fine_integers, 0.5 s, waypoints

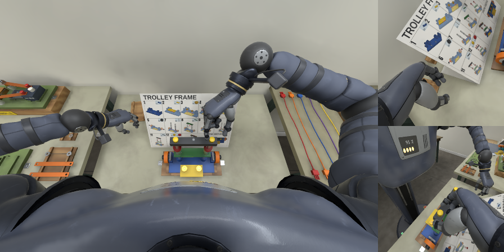R 276 -93 315, -48 -13 -87, -25 97 -1, 21, tips 15 27 124, 12 83 127, 6 43 74, -10 40 66, -22 39 59. L 381 269 142, -1 0 -100, -76 65 0, 28, tips 15 -26 124, 24 -69 126, 7 -68 125, -10 -40 66, -21 -39 60. Base. Head 0 63. Camera 114 -1 690, 45 0 -89, 0 -100 0
27557,-9343,31539,3302,-26025,955,2143,1530,2674,12433,1244,8312,12691,631,4323,7420,-981,3987,6587,-2175,3919,5908,38082,26934,14236,13193,-28428,23,2792,1513,-2559,12434,2422,-6860,12587,666,-6842,12543,-982,-4033,6581,-2111,-3880,5972,0,0,0,-15,11003

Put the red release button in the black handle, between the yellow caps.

27466,-9231,32478,3288,-26039,1028,1339,1526,2666,12434,1475,6680,12539,623,4319,7425,-984,3977,6583,-2157,3922,5917,38012,26969,14275,13196,-28430,31,2799,1505,-2567,12436,2390,-6912,12585,663,-6848,12540,-986,-4045,6539,-2130,-3925,5935,-16,-1,2,-17,11001
